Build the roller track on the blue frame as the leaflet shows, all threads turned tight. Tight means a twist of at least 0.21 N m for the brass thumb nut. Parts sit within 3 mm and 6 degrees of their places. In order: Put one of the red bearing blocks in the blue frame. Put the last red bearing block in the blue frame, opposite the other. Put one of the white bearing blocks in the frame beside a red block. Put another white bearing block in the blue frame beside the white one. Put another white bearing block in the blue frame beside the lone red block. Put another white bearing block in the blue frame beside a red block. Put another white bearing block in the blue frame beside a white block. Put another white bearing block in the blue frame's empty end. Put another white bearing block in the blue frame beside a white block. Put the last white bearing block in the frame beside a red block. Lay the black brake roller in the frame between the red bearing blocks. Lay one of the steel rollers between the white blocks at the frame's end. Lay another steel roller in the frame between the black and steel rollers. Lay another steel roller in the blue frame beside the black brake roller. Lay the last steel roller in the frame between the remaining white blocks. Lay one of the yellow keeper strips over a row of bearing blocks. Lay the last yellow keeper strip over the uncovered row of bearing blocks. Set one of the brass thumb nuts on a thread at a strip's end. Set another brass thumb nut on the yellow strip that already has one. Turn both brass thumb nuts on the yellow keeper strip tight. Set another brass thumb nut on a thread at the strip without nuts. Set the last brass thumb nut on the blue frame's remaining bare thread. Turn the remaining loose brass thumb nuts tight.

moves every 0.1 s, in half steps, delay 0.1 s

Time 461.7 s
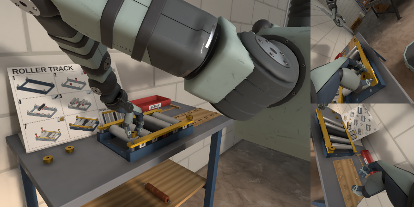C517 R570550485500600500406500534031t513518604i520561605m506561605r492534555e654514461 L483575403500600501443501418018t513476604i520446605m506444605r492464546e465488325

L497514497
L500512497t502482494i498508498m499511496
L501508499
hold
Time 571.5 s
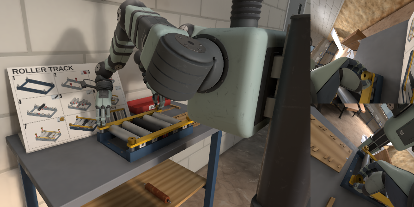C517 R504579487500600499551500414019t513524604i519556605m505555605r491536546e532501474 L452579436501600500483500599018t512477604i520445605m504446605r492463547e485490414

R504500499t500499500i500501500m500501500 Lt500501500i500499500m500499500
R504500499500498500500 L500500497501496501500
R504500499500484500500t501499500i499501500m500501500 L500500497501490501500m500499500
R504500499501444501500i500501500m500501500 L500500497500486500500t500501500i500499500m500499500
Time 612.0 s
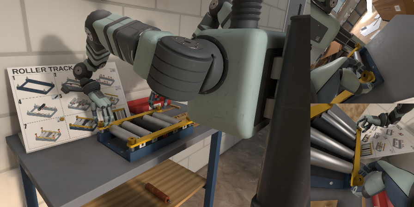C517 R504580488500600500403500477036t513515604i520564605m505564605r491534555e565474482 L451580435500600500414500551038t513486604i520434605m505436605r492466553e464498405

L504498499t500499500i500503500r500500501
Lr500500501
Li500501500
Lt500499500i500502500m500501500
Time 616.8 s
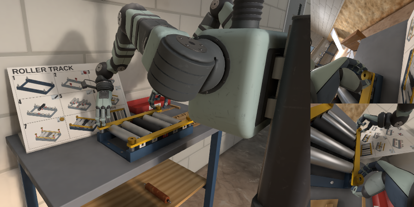C517 R505579488500600500403500477036t513515604i520564605m505564605r491534555e565474482 L452580436500600500484500599017t511475604i522445605m505446604r492466551e484492415

Lt503481493i497511497m500509497
L499498496500502500500t501493498i500504499m500503499r500500501
Lt501500500i501500500m500500499
L499498496501496501500t501500500
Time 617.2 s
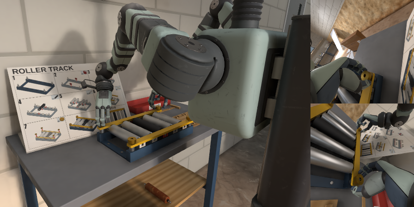C517 R505580488500600500403500477036t513515604i520564605m505564605r491534555e565474482 L452580436501600499485501599020t511477604i521444605m505445605r492466550e484492415

L500498497501482501500t501500500i501499500m500500499
L500500497500444500500m500499500
L500500497500406500500t500502500i501497500m500498500
L500500497500386500500t501507500i500493500m500493501r500500501e408530456
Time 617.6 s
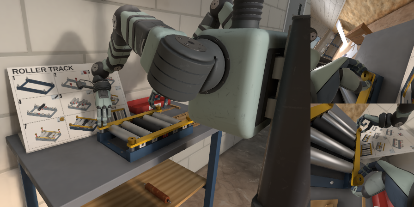C517 R505579488500600500403500477036t513515604i520564605m505564605r491534555e565474482 L452579436500600500459500591023t511478604i522442605m505443604r492466551e481494414

L500500497500390500500t502509500i499493500m500491500r500500503
L501498496500430500500t501506500m500494500r500500503
L503498494500474500500t501502500i499499500m500498500r500500503
Li499501500r500500502
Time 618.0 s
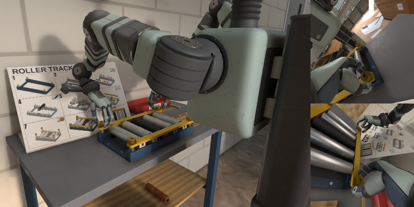C517 R504580488500600500403500477036t513515604i520564605m505564605r491534555e565474482 L451579435500600500413500550038t512486604i521435605m505435605r492466554e464498404

hold
hold
hold
L500500497501502499500t500497500i500503500m500503500
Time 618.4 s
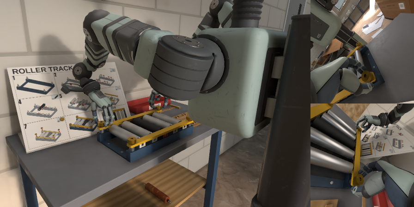C517 R505580488500600500403500477036t513515604i520564605m505564605r491534555e565474482 L451579436500600500413500550036t513485604i520436605m505436605r492466555e463498404

L501500499500504500500t500493500i500507500m500506500
L503498497500504500500t500490500i500507500m500509500
L503498497500506500500m500504500
L501498496500510500500t500497500i500505500m500504500
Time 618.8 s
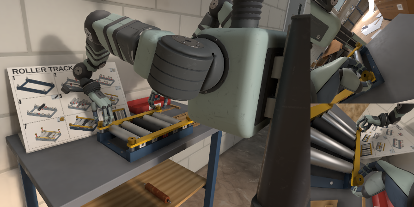C517 R505580488500600500403500477036t513515604i520564605m505564605r491534555e565474482 L451579436500600500415500553022t513478604i520442606m505443605r492466555e464498405

L501498496500522500500t500496499i499504499m500502499
L501500496500554500500t502481494i498511497m500509497r500500498
L501500496501586499500t504468486i497517494m500514494
L500498497500602500500t504465483i498519493m500516493r500500497
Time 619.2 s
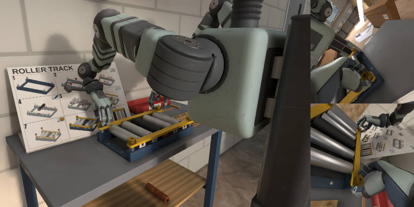C517 R505580488500600500403500477036t513515604i520564605m505564605r491534555e565474482 L451580436500600500433500574019t513477604i520444605m505445604r492466554e469497408

L500498497500598500500t504465483i498521492m499516493
L499498496500562500500t504467484m499516493r500500498
Lt504470486i497519493m499515494r500500498
L499498496501504501500t504473488i496516494m501512495r500500498
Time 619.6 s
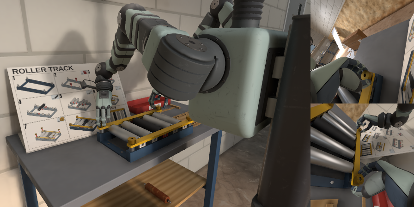C517 R505579488500600500403500477036t513515604i520564605m505564605r491534555e565474482 L452580436501600499483501599017t512476604i522445605m504446604r492466551e484492415

L499498496501500501500t504477491i496513496m501510496r500500498
Lt504480493i497511497m500508497r500500498
Lt503486496i499508498m500506498
L499498496500500500500t501495499i500503499m500502499r500500501
Lt499500500i501500500m500501500
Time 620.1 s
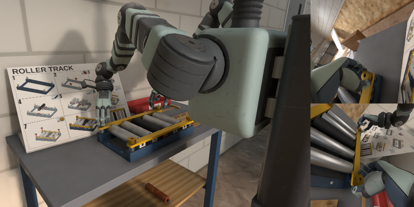C517 R505580488500600500403500477036t513515604i520564605m505564605r491534555e565474482 L452580436500600500484500599019t512476604i520444606m505445605r492466549e484492415

L500500497500496500500t500500499m500500499
L500500497501482501500i500499500m500499500
L500500497501444501500t500500499
L500500497500406500500t500502500i499497500m500497500
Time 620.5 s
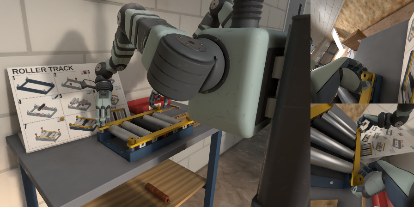C517 R505580488500600500403500477036t513515604i520564605m505564605r491534555e565474482 L452580436500600500480500598022t511478604i521443606m505444605r492466550e483492415

L500500497500388500500t501507501i499493500m500493500r500500501
L500500497500392500500t502508501i499491499m500491500r500500503
L501498496500432500500t501505500i500495499m500494500r500500504
L503498494500474500500i500499500m500499500
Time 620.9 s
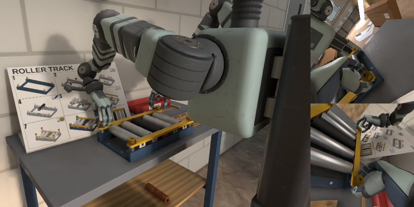C517 R505580488500600500403500477036t513515604i520564605m505564605r491534555e565474482 L451580436500600500415500553036t512485604i520435605m505436605r492466552e464499405

L506498497500496500500i500502500r500500502
L504498499
Lr500500501
Lt500499500i500501500m500501500
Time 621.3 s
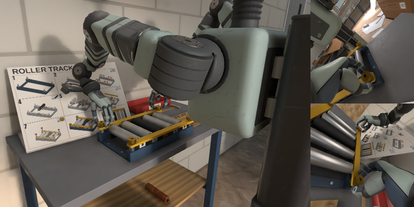C517 R505579488500600500403500477036t513515604i520564605m505564605r491534555e565474482 L451579436500600499413500549036t512485604i520436605m505436605r492466555e463499404

L500500497501502499500t500495500i500505500m500505500
L503500497501504499500t500492500i500508500m500508500
L503500497500506500500t500490500i500509500m500505500
L501498496500506500500t500497500i500504500m500505500
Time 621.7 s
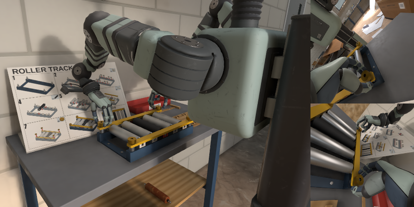C517 R505580488500600500403500477036t513515604i520564605m505564605r491534555e565474482 L451580436501600500414501550028t513482604i520440605m505441605r492466555e463499404

L501498496500510500500t500502500i499500500m500501500
L501498496500522500500t501488497i499507498m500506498r500500499
L500498497501554501500t503473490i498514495m500512494r500500497
L500498497501586501500t504465484i498519493m499517492
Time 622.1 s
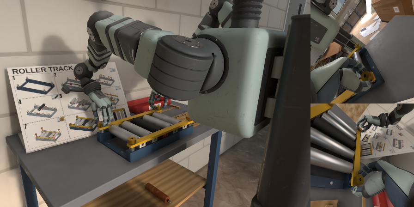C517 R505580488500600500403500477036t513515604i520564605m505564605r491534555e565474482 L451580435501600500419501558022t512479604i520443605m505444605r492466555e466498406

L501498496500602500500t503474489i498515495m499513494
L501498496500600500500t503479492i498513496m500511496r500500498
L499498496500564500500m501510496r500500498
L499498496500524500500t502480493m501509496r500500498
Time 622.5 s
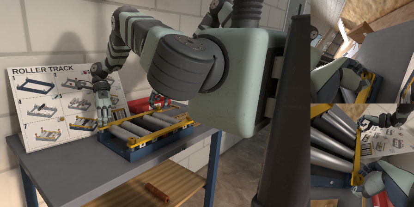C517 R505580488500600500403500477036t513515604i520564605m505564605r491534555e565474482 L452580436500600500480500598018t513476604i519444605m505446604r492466552e484492415

Lt501481493i499512496r500500498
Lt501479492i499513496r500500498
Lt501483494i499510497m500508497
L499498496501500501500t501494499i499503499m500503499r500500501
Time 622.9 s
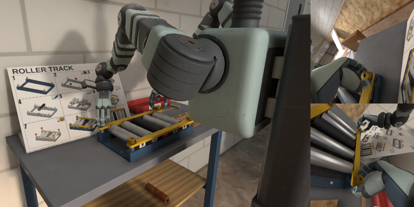C517 R505580488500600500403500477036t513515604i520564605m505564605r491534555e565474482 L452580436501600499484501599018t512476604i520444605m505445605r492466550e484492415

Lt501500500i499500500m500501500
L499498496500496500500t501501500i500499500m500499500
L500498497500482500500i500499500
L500500497500444500500t501500500i500499500m500499500
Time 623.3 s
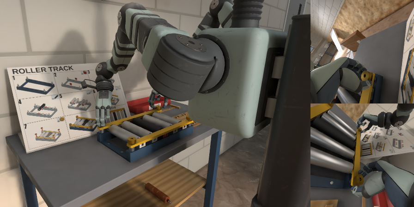C517 R505580488500600500403500477036t513515604i520564605m505564605r491534555e565474482 L452580436500600500483501599022t512478604i519442605m505444605r492466550e483492415

L500500497501406501500t501502500i500497500m500498500
L500502497500386500500t501507500i500493500m500493500r500500501e405530453
L500500497500390500500t501507500i500492500m500492499r500500503
L501498496500430500500t500505500i500496500m500495500r500500504
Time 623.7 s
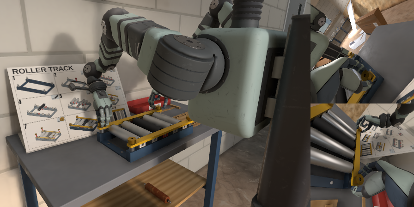C517 R505580488500600500403500477036t513515604i520564605m505564605r491534555e565474482 L451580436500600500425500567031t513482604i520438605m505439605r492466551e466497406

Li501500500
L506498497500496500500i500502500r500500502
hold
Lt499498500m500502500r500500501
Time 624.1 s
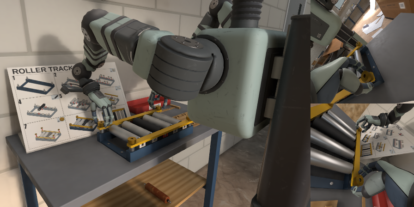C517 R505579488500600500403500477036t513515604i520564605m505564605r491534555e565474482 L451579436500600500413500549037t513485604i520436605m505436605r492466555e463498403

L500500494501502499500t499494500i500505500m500505500
L499498493501504499500t500491500i500508500m500508500
L500498494500506500500t500491500i500510500m500505500
L503498497500506500500t500497500i500505500m500505500
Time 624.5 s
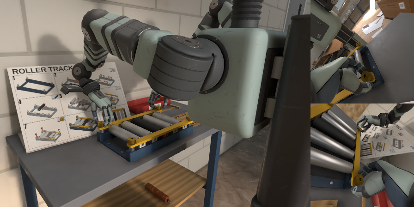C517 R505580488500600500403500477036t513515604i520564605m505564605r491534555e565474482 L451579435501600500414500551025t513479604i520442605m505442605r492466555e463498404

L503498497500510500500t500496499i500502499m500503499
L501498496500522500500t502481494i499508497m500509496r500500498
L501500496500554500500t504468486i498515494m499515493
L503500497500586500500t503473489i498513496m499512495r500500497
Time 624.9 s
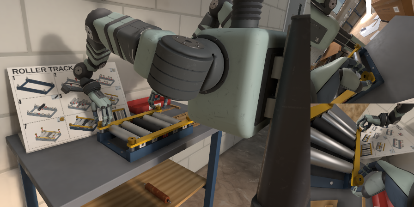C517 R505580488500600500403500477036t513515604i520564605m505564605r491534555e565474482 L451579435501600500419501558021t513478604i520444605m505444605r492466555e465497405

L501498496500602500500t503473489i498514496m499512495
L503496494500600500500t503470486i498516494m500513494r500500498
L501498493500564500500t503468484i498518493m500514493r500500498
L500498494500526500500t502469485i498517494m500513494r500500498
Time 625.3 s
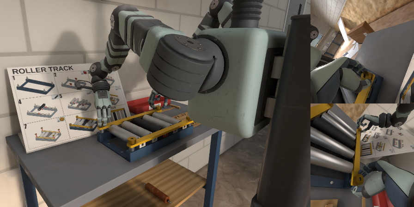C517 R505580488500600500403500477036t513515604i520564605m505564605r491534555e565474482 L452580436500600499479501598018t514476604i520445605m504446604r492466552e484492415

Lt502470486i498516494r500500498
Lt501471487i498515495m500511495r500500498
Lt501478492i499511497m501508497
L500498494500500500500t500492498i500504499m500503499r500500501
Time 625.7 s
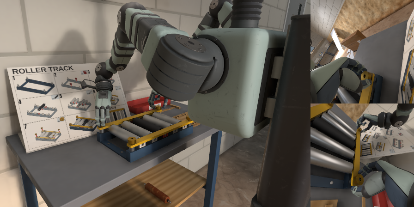C517 R505580488500600500403500477036t513515604i520564605m505564605r491534555e565474482 L451580435500600499484501599018t513476604i520445605m504446604r492466550e484491415

Lt501500500i500499500m500500499
L500498494501496501500t501500500m499500500
L500498494501482501500t500500499m500499500
L501500496500444500500i500499500m500499500
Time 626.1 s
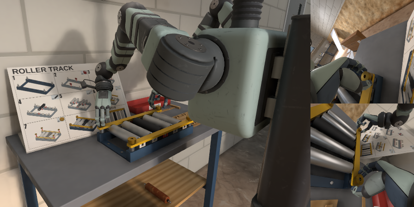C517 R505580488500600500403500477036t513515604i520564605m505564605r491534555e565474482 L451579435500600500482500598023t513480604i520443605m504444604r492466551e483492414

L500500497500406500500t501501499i500497500m500497500
L500500497500388500500t501506500i500493500m500493500r500500501
L499500496500392500500i500493500r500500503
L501498496500430500500t499504501m501495501r500500504
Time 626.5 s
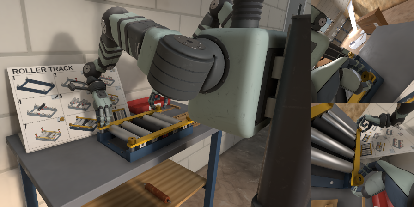C517 R505580488500600500403500477036t513515604i520564605m505564605r491534555e565474482 L451579435500600500433500574027t513481603i520441605m504441604r492466551e471496409

Li500499501
Li500501500r500500502
Li500501500
hold
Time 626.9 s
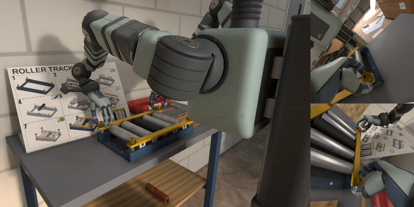C517 R505579488500600500403500477036t513515604i520564605m505564605r491534555e565474482 L451579435500600499413500550036t513485604i520437605m505436605r492466555e463498404

hold
Lt500496500i500504500m500504500
L501500496503504500500t500493500i500507500m500507500
Lt500490500i500505500m500505500
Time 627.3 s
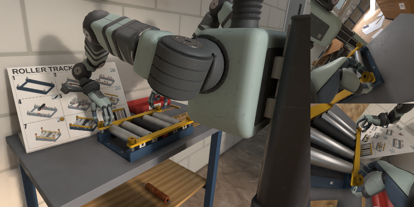C517 R505580488500600500403500477036t513515604i520564605m505564605r491534555e565474482 L451579435500600500413501550032t513484604i520439605m505438605r492466555e463498404

L500498497500506500500t500496500i500505500m500505500
L500498497500510500500t500500499i500501500m500501500
L503498497500522500500t501491497i499505499m500505498
L503500497500554500500t502480494i499510497m500509496r500500498
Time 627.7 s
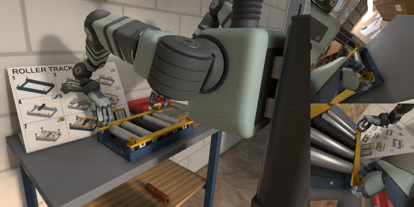C517 R505580488500600500403500477036t513515604i520564605m505564605r491534555e565474482 L451579435500600500416500554023t513479605i520443606m505443606r492466555e464498405

L503500497500586500500t502478493i499511497m500511496
L501498496500602500500t502476491i499513496m500511496r500500497
L500498494500598500500t502476491
L500498494500562500500t502473490i498515495m500513495r500500498
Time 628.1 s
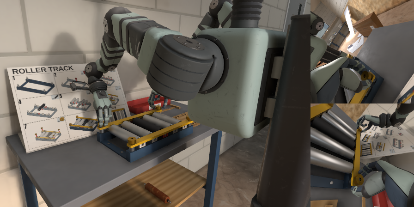C517 R505580488500600500403500477036t513515604i520564605m505564605r491534555e565474482 L451580435500600500456500590019t513477604i520444605m505445605r492466553e477494413

L500498494500524500500t502472489r500500498
Lt503471488i497515495r500500498
Lt503471488r500500498
Lt503478492i498511497m499510496
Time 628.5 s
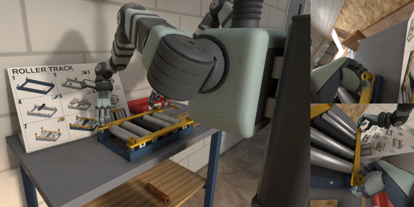C517 R505580488500600500403500477036t513515604i520564605m505564605r491534555e565474482 L451580435501600500483501599019t512477604i521446605m506446605r492466551e484492415

L500498494500500500500t501492498i500504499m500503499r500500501
L500498494500502500500t500501500i501500500m501500500
L501498496501496501500i500499500m500499500
L500500497501482501500i500499500
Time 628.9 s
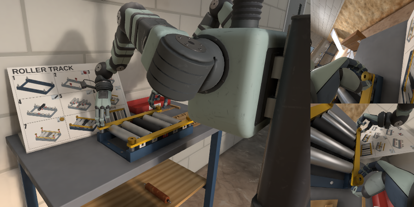C517 R505580488500600500403500477036t513515604i520564605m505564605r491534555e565474482 L452579435500600500483500599022t512480604i521445605m506445605r492466551e484491415

L500500497500446500500t500499500i500499500m500499500
L500500497500408500500t500502500i500497500m500497500
L500500497500388500500t501506500i500493500m500493500r500500501e407532455
L500500494500392500500t501506500m500493500r500500503
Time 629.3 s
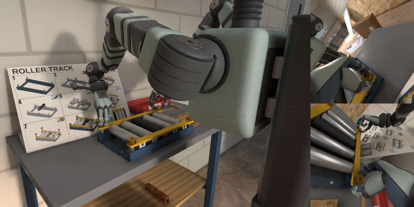C517 R505580488500600500403500477036t513515604i520564605m505564605r491534555e565474482 L451580435500600500441500581026t512481604i521442605m506442605r492466551e476495412

L500498494500430500500t501504500r500500503
Li499498500r500500503
hold
hold
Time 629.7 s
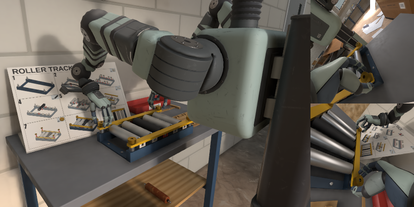C517 R505579487500600500403500477036t513515604i520564605m505564605r491534555e565474482 L451579435500600500413500549036t513485604i520437605m506436605r492466554e462498403

Lr500500501
Lt500499500
L501500499t500496500i500504500m499504500
L503500500500502500500t500492500i500507500m499507500
